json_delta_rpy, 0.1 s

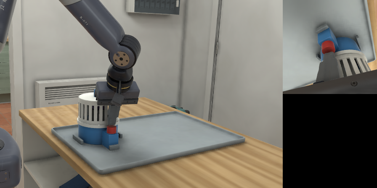R 430 -29 88, 8 41 -91, -98 22 1, 0. Base. Camera -19 -859 369, 54 82 -21, 84 -54 4

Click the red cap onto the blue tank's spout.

{"arm": {"position": {"x": -0.2, "y": 0.0, "z": -2.7}}}
